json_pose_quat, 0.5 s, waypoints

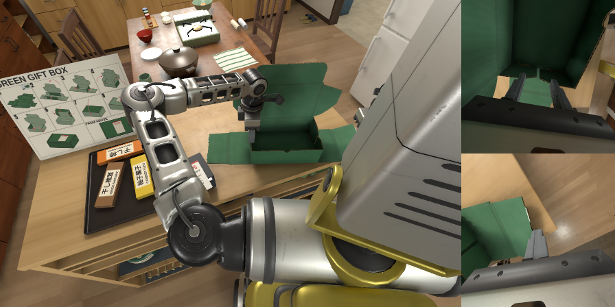R 477 -255 49, 0 -1 -100, 4 -100 1, 0. L 457 140 85, 1 0 -100, -100 -2 -1, 49. Base. Camera -43 149 662, 58 8 -81, 7 -100 -5
{"right": {"position": [0.477, -0.255, 0.049], "rotation": [0.007, 1.000, 0.022, 0.002], "gripper": 0.000}, "left": {"position": [0.457, 0.140, 0.085], "rotation": [0.003, -0.715, 0.699, -0.002], "gripper": 0.049}, "base": [0.000, 0.000, 0.000]}

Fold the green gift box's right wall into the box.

{"right": {"position": [0.478, -0.270, 0.022], "rotation": [-0.002, 1.000, 0.025, 0.000]}, "left": {"position": [0.457, 0.141, 0.076], "rotation": [0.000, -0.714, 0.700, 0.000], "gripper": 0.050}}
